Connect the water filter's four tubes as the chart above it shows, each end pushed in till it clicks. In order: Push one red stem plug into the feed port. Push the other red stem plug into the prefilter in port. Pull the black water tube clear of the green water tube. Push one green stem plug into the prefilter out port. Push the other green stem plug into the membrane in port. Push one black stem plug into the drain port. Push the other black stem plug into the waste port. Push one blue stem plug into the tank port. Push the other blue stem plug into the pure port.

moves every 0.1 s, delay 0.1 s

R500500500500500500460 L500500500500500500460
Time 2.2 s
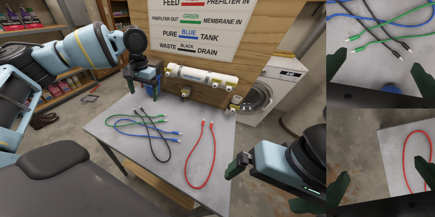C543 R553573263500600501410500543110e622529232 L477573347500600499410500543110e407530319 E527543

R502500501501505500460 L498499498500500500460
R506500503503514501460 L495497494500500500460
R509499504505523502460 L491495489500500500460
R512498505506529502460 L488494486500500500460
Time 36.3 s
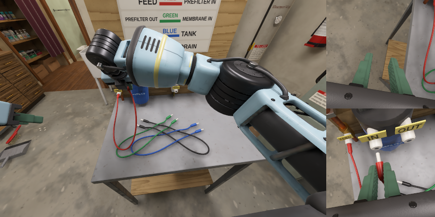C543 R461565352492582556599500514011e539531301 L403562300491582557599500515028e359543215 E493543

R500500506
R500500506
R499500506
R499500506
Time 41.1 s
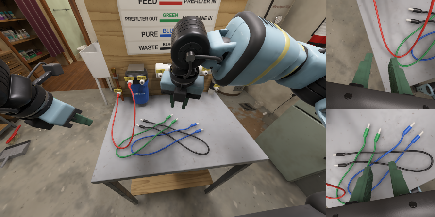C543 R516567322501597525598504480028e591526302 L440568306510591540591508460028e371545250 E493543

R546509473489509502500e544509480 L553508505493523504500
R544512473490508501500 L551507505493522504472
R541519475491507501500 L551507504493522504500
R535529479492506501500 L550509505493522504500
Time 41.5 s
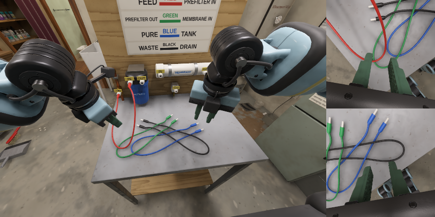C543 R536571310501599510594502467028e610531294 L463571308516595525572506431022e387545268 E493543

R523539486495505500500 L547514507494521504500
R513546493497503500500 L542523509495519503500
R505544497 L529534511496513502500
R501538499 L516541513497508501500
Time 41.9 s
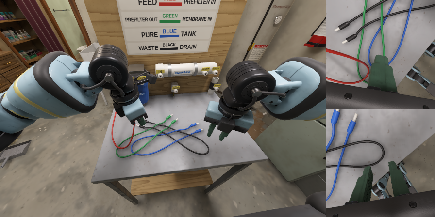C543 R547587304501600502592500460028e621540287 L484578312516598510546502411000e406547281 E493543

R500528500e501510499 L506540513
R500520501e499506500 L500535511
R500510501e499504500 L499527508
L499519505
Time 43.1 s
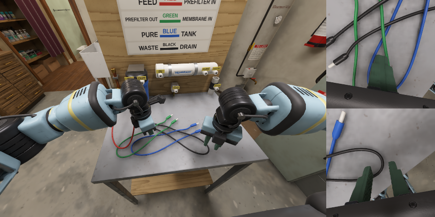C543 R547601304500600501592500460028e622546286 L486600316514599506543500410000e410558281 E493543

R500501500 L482501475497488504500
R501508500 L479502472497487505500
R501515500 L477504471497487505500
R501518500 L478507476498490503500
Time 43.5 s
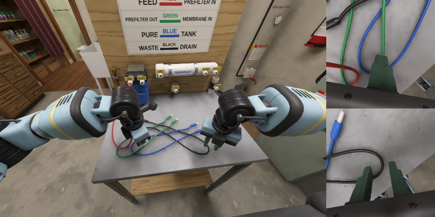C543 R547603304500600501592500460028e622547286 L478601305507600505559500419000e404558278 E493543

R501517500 L480511483499495502500
R501513500 L486514491
R500509500 L493514496
R500505500 L498511499499500500500
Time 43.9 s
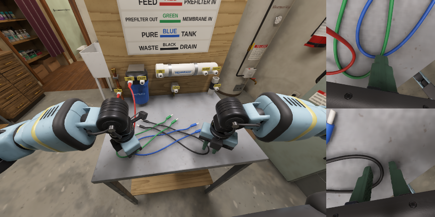C543 R548610304500600501592500460028e622550285 L471606298504600504564500423000e397561273 E493543

L500508500
L500504500
R500501500500500499472
hold
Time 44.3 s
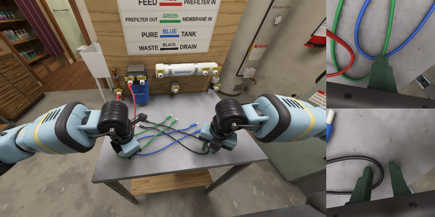C543 R548610304500600502592500460028e622551285 L471608298504600503564500423000e396562272 E493543

hold
hold
hold
hold
R511496496
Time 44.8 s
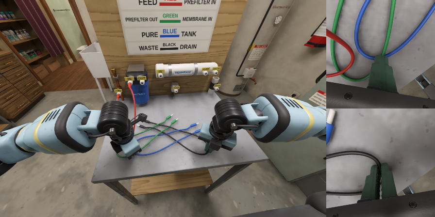C543 R547610304501600502592500460005e622551286 L471608298504600503564500423000e396562272 E493543

R521492492500499500500
R528492489
R533496487500499500500
R535499487499499500500
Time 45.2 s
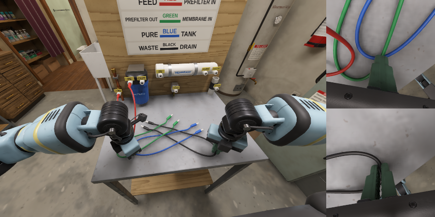C543 R555608301501600502592500461005e629549279 L471608298504600503564500423000e396562272 E493543

R536500487499499500500
R536500486499499500500
R535500486500498500500
R535500486
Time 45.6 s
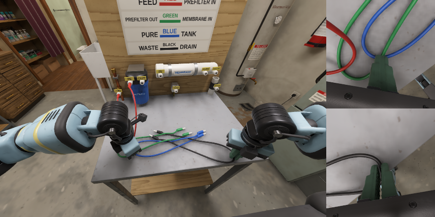C543 R571608295500600501593500463005e640547262 L471608298504600503564500423000e396562272 E493543

R536500486500499499500
R536501486
R535501487500499500500
R535500487e508494455
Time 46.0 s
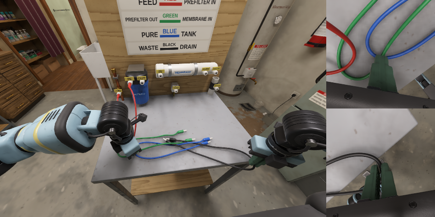C543 R587608289501600502593500464005e648544243 L471608298504600503564500423000e396562272 E493543

R535500487500499500500e504496456 Le500498501
R535500487500499500500e501496459
R534500487500499500500e499494462
R528500488e498497468
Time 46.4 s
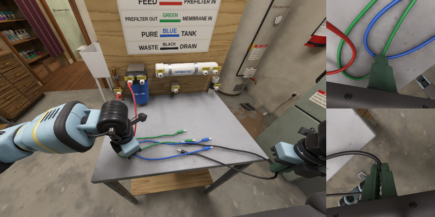C543 R602607284501600502594500466005e650542224 L471607298504600503564500423000e396561272 E493543

R520500493500499500500
R511500496
hold
hold
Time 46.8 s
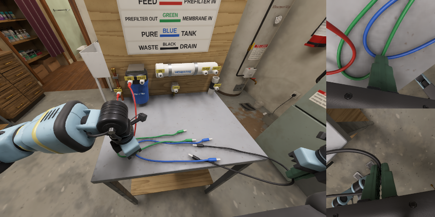C543 R611607280500600502595500467005e650540214 L471607298504600503564500423000e396561272 E493543

hold
hold
R503495507500498500500
R506490514500496500500
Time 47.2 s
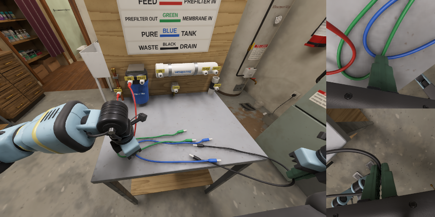C543 R612607280501600501595500467005e650540214 L471607298504600503564500423000e396561272 E493543

R508486520500494500500
R509483524500493500500
R509477528500492500500
R508471531500492500500
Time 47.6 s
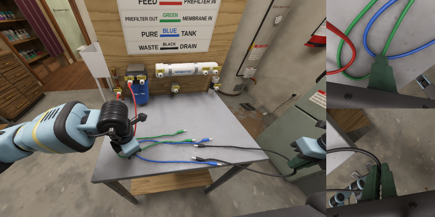C543 R615601289500600501597500475005e650541220 L471607298504600503564500423000e396561272 E493543

R503465528500493500500
R496460524500495500500
R489457518
R484457513
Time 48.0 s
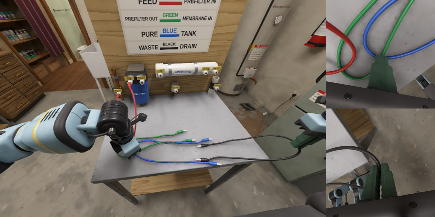C543 R616586301500600501599500485005e650541232 L471607298504600503564500423000e396561272 E493543

R482457511500501500500
R482459509499502500500
R485468507
R489477505
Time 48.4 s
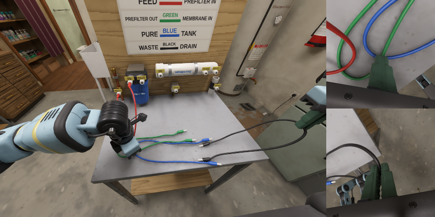C543 R608568305500600501599500484005e647540244 L471607298504600503564500423000e396561272 E493543

R491482504e495494513
R492483504500501500500e496490511 Le500499500
R491482504e495486509
R491480504500501500500e495484509
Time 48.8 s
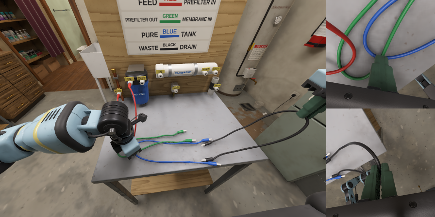C543 R604559308500600501599500483005e645538252 L471608298504600503564500423000e396561272 E493543

R490479505499501500500e494481509 Le501504499
R490480505499501500500e494480508
R488477507500502500500e492479510
R481471512500503500500e487473516
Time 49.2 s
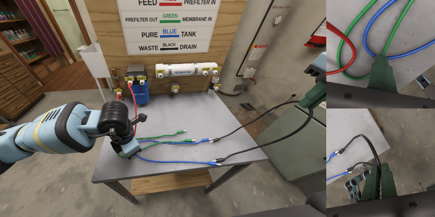C543 R600550309500600500598500482005e643530256 L471608298504600503564500423000e396562272 E493543

R475468518500504500500e481468522
R470472523500506500500e477470526
R468478527500508500500e474473527
R466485530500509500500
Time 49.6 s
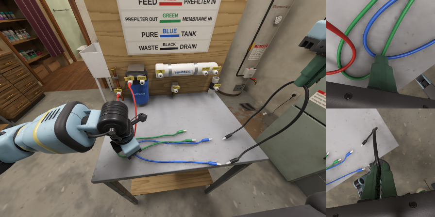C543 R590537316500600500597500475005e635517264 L471607298504600503564500423000e396562272 E493543

R465490533500509500500
R465495534500509500500
R467497533501510500500
R469498532501509500500
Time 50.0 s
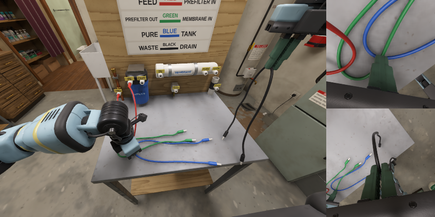C543 R574532330500600499593499462005e621508277 L471607298504600503564500423000e396562272 E493543

R472497528501508500500
R476498524500507500500
R482498519500505501500
R487499514501504501500
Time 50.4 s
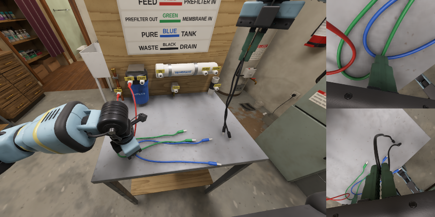C543 R562531342501600500587499451005e606504286 L471607298504600503564500423000e396562272 E493543

R491499509501503500500
R495500504
hold
hold
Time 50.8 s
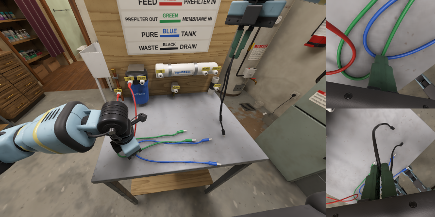C543 R557531346500600500585500447005e601504288 L471607298504600503564500423000e396562272 E493543

hold
R496495502
R491490504
R486486505
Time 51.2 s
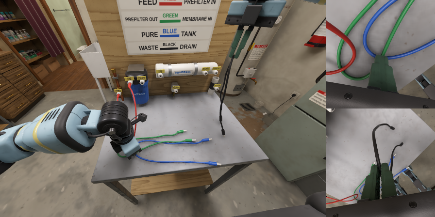C543 R557530346500600500585500447005e600503289 L471607298504600503564500423000e396562272 E493543

R484484506501501499500
R479483508
R475484510501501499500
R472489512501501500500
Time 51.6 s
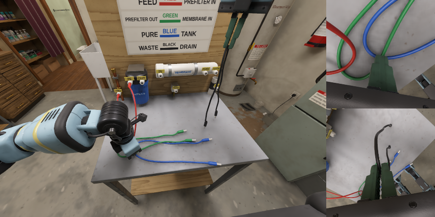C543 R550524349501600501584500446005e590500291 L471607298504600503564500423000e396562272 E493543

R471495513
R471499514500501500500
R471501513
R475502511
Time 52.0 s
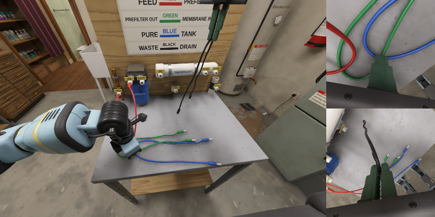C543 R537520354501600501583500445005e573498294 L471607298504600503564500423000e396562272 E493543

R480501509
R486501507501501500500
R491501504
R501503499
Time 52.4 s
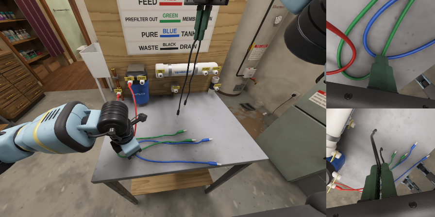C543 R528521357501600501583500444005e558500294 L471607298504600503564500423000e396562272 E493543

R510507493
R518510488e547495498
R522514484
R527518480499500500500
